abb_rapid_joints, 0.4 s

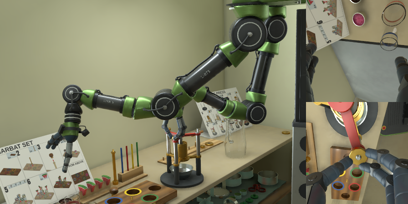R joints -42 8 113 -27 -90 -141, 453 46 246, 0 1 -100, -100 7 0, 14, tips 0 -15 144, 12 21 146, -12 10 144. L joints 20 45 58 -27 -102 -46, 729 506 274, 47 14 -87, -80 49 -35, 126, tips 0 75 145, 12 -74 147, -12 -74 147. Torso joints 752. Base. Camera -213 1584 744, 44 -88 -20, -90 -43 -5
T_ROB_R: MoveAbsJ [-42.0,7.6,113.3,-27.3,-90.2,-141.5], vmax, fine, tool0;
T_ROB_R: g_MoveTo 13.6;
T_ROB_R: Set_thumb [0.0,-15.4,144.1];
T_ROB_R: Set_index [11.5,21.2,145.7];
T_ROB_R: Set_middle [-11.5,9.5,144.5];
T_ROB_L: MoveAbsJ [20.0,45.0,58.2,-27.3,-101.6,-46.4], vmax, fine, tool0;
T_ROB_L: g_MoveTo 126.1;
T_ROB_L: Set_thumb [0.0,75.2,145.4];
T_ROB_L: Set_index [11.5,-74.1,146.5];
T_ROB_L: Set_middle [-11.5,-74.1,146.5];
Set_torso [752.4];
Set_base [0.0,0.0,0.0];

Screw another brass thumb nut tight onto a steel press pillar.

T_ROB_R: MoveAbsJ [-44.1,10.0,110.4,-36.9,-99.8,-125.4], vmax, fine, tool0;
T_ROB_R: g_MoveTo 0.0;
T_ROB_R: Set_thumb [0.0,8.9,131.0];
T_ROB_R: Set_index [11.5,-0.4,136.9];
T_ROB_R: Set_middle [-11.5,-1.4,139.5];
T_ROB_L: MoveAbsJ [20.1,44.8,58.8,-27.3,-101.8,-46.6], vmax, fine, tool0;
Set_base [-0.1,0.0,0.0];
